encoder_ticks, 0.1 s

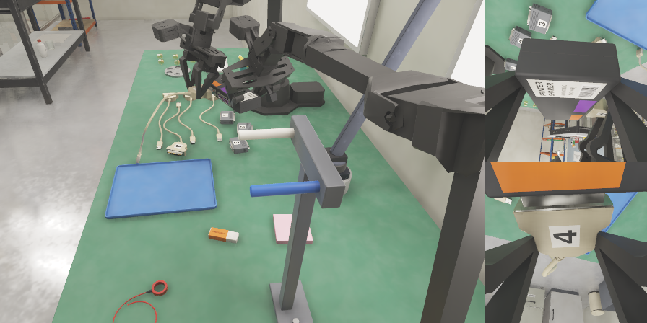R joints 57 6 84 -9 74 32, 325 -113 222, 26 14 -95, -44 90 1, 41. L joints 76 13 80 -8 52 15, 216 -51 228, 25 -53 -81, 90 44 -2, 56. Camera 307 602 552, -11 -79 -60, -99 12 2
2700,2119,3009,1947,2895,2415,41,2908,2198,2953,1960,2640,2215,56

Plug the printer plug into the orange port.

2700,2119,3009,1938,2905,2457,31,2905,2197,2953,1958,2643,2224,46
